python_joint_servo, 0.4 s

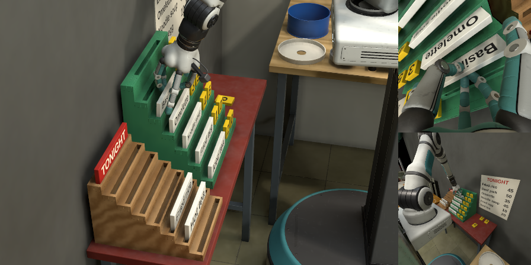R joints -33 35 105 -35 27 68, 600 267 255, 38 -7 -92, 92 -8 39, 13, tips 0 -15 147, 93 -31 143, 8 12 148, -8 12 148, -93 -31 143. Torso joints 779. Base. Camera 287 1773 1191, 12 -81 -58, -99 -14 -1
arm.servo_j([-0.567, 0.611, 1.833, -0.619, 0.470, 1.191])
arm.gripper.move(0.013)
arm.move_thumb(0.000, -0.015, 0.147)
arm.move_index(0.093, -0.031, 0.143)
arm.move_middle(0.008, 0.012, 0.148)
arm.move_ring(-0.008, 0.012, 0.148)
arm.move_little(-0.093, -0.031, 0.143)
torso.move(0.779)
base.move(0.000, 0.000, 0.000)

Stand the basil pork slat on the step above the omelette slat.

arm.servo_j([-0.613, 0.566, 1.837, -0.590, 0.521, 1.195])
arm.gripper.move(0.021)
arm.move_thumb(0.000, -0.020, 0.147)
arm.move_index(0.098, -0.032, 0.140)
arm.move_middle(0.011, 0.016, 0.147)
arm.move_ring(-0.012, 0.016, 0.147)
arm.move_little(-0.098, -0.032, 0.140)
